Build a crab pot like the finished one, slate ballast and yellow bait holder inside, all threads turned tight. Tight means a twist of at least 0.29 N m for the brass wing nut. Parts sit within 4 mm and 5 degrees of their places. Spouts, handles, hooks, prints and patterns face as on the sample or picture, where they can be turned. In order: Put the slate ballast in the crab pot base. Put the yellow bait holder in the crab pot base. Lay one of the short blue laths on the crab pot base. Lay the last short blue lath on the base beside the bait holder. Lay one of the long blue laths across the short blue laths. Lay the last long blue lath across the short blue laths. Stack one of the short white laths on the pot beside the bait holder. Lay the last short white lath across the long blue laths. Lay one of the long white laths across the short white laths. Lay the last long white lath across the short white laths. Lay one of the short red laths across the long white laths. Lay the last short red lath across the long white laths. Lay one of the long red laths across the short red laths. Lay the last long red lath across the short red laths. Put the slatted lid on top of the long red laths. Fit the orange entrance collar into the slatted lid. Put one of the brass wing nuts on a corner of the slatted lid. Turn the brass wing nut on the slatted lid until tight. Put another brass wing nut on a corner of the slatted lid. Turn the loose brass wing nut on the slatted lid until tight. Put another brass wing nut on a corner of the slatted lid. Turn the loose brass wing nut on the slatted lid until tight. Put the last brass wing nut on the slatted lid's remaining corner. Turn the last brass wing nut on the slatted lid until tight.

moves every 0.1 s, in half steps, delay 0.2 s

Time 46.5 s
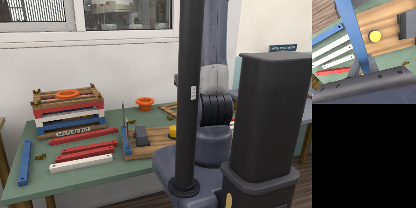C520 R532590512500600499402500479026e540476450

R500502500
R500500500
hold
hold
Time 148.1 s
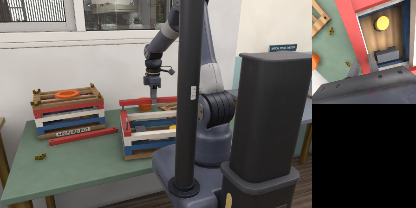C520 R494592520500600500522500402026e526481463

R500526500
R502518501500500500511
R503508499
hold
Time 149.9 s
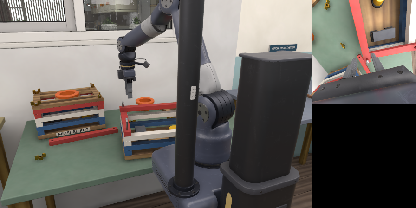C520 R462583515501600500530500404044e513484462

R365508480499488502504
R373518480499490502500
R381534482501490503500
R412564487502492501500
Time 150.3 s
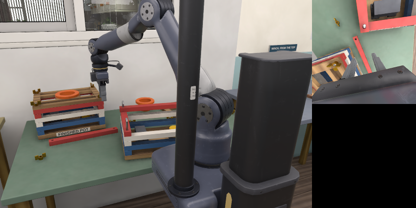C520 R433585510501600499538499408048e496494465

R447584492
R479576498499498502500
R496552500
R503526499
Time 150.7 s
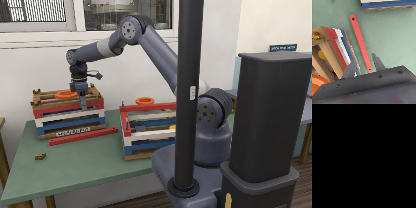C520 R414595507501600500543499410048e481508468

hold
hold
hold
hold
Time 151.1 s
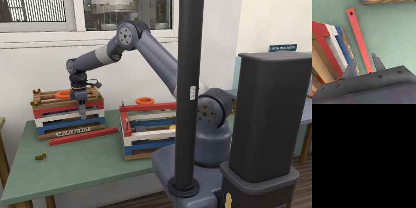C520 R412604506501600499544499410048e479512469

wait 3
R503516499
R503538499
R504566500
R504582500
R503586499
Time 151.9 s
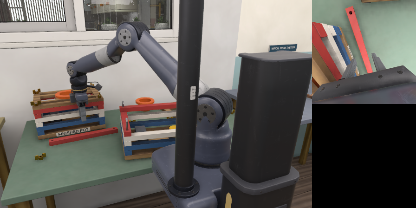C520 R413607507501600499544499410048e478513470

R503574499502500501500
R503558499
R503538499
R501518498
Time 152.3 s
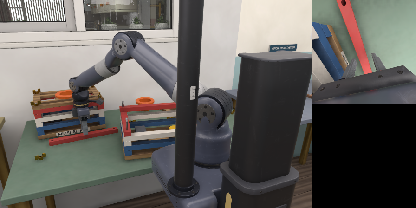C520 R413626507501600499544499410048e474521472

hold
hold
R503498499500500500460
R503498499500500500460
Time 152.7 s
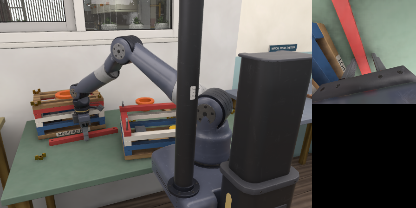C520 R413632507501600500544500410048e472524473

R503498499500500500460
R503498499500500500464
R503498499
hold
